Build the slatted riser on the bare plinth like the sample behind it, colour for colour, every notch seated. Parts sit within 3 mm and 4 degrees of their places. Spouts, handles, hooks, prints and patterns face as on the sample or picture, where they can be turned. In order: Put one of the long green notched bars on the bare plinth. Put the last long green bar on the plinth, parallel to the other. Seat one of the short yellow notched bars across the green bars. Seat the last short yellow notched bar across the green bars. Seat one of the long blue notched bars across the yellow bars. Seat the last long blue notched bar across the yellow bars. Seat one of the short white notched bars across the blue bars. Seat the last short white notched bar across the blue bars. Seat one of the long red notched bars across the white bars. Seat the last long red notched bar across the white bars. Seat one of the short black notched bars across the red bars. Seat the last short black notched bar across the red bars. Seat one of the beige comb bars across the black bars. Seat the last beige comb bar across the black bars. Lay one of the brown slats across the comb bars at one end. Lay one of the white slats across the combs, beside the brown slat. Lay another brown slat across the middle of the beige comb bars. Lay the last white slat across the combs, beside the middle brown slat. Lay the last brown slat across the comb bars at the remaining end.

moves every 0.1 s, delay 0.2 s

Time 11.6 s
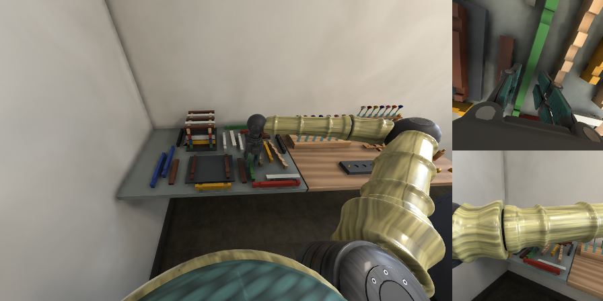C541 R536645392500600500600500503035e645569345 E474541

R499509499
R499508500500500500474
R500505500
hold
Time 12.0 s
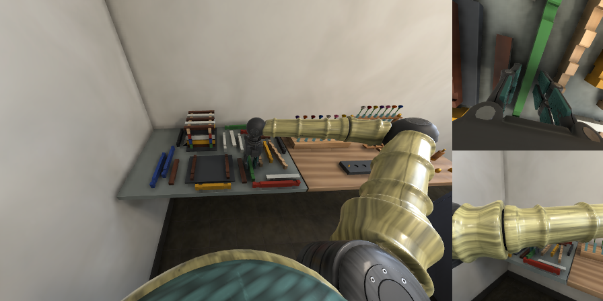C541 R536649392500600500600500503032e645570346 E474541

R500500499
hold
hold
R499488500
R498476500e502499498
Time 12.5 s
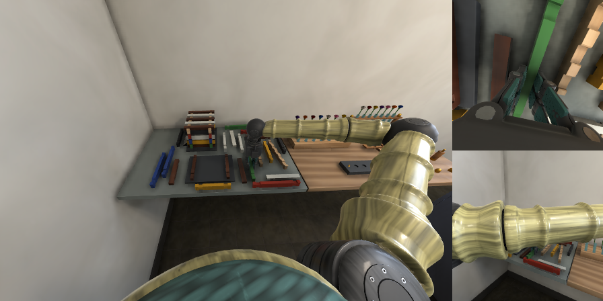C541 R536649392500600500600500503016e645570346 E474541

R491472501500504500500
R483477502500509500500
R478482504500513500500
R478488504500516500500
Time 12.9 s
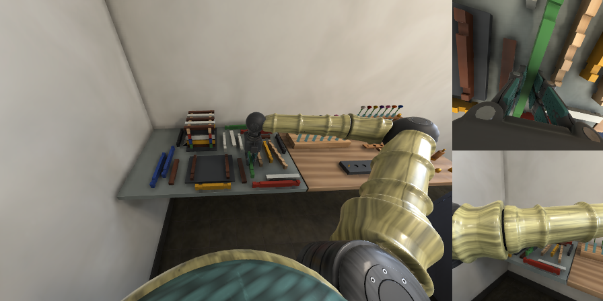C541 R532639393500600500600500496016e643568347 E474541

R478491504500518500500
R477493504500519500500
R476495505501519501500
R476495504501518501500
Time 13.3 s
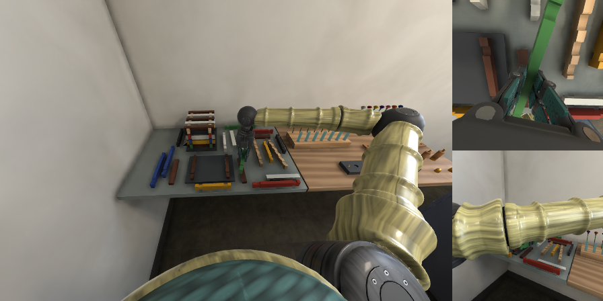C541 R523635395501600500596499470016e635563354 E474541

R477496504500518501500
R477496504500518500500
R477497504500518500500
R476498504500518500500e480497514
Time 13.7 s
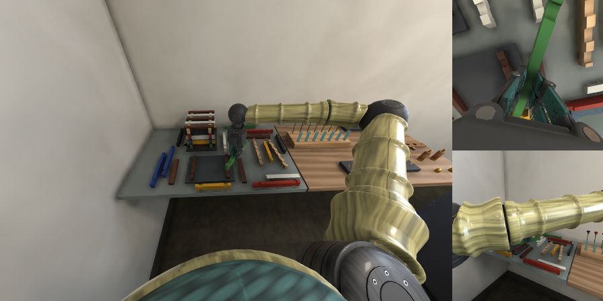C541 R513634397500600500584500446016e627560361 E474541

R476499504500518500500
R477499504500518500500
R477499504501518501500
R476499504501518501500
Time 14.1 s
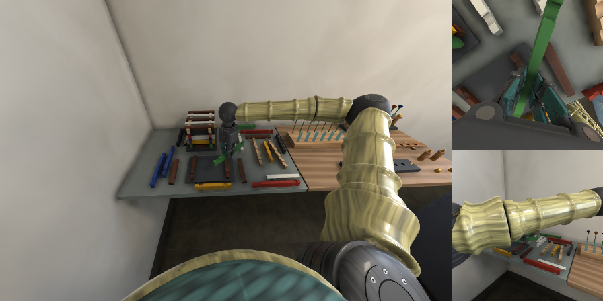C541 R503633399501600500566499425016e617558367 E474541

R476500504500518500500
R477501504500519500500
R477502504500518501500
R477502504500518501500
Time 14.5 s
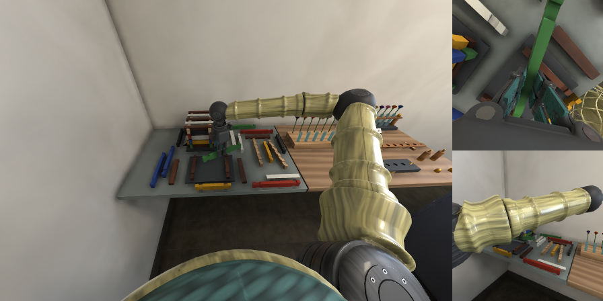C541 R493634401501600500543500410016e608556372 E474541

R477503504500518500500e478501510
R477505504501518500500
R481506503501515500500
R485506502500511501500
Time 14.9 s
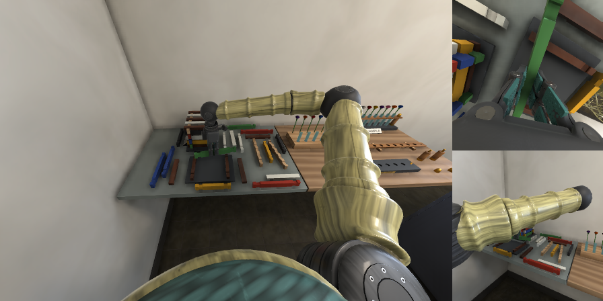C541 R483635403500600500517500401016e598555376 E474541

R489507502500507501500
R493507501500504500500
R497504500
R499501500
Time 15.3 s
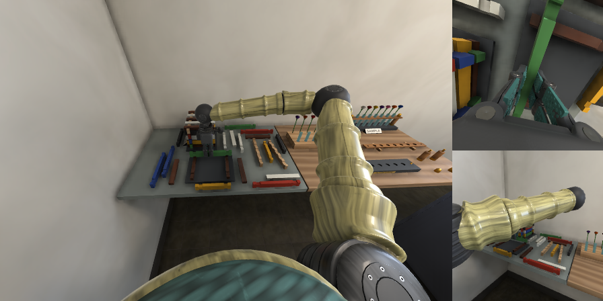C541 R478638404500600500504500400016e593556378 E474541

hold
hold
hold
R499502499500500498500
R499505499500500496500
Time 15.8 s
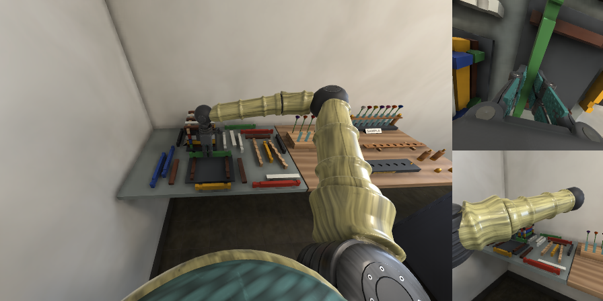C541 R478639404500600500504500400016e593556378 E474541

R499508500
R500509500
R500509499
R500508499
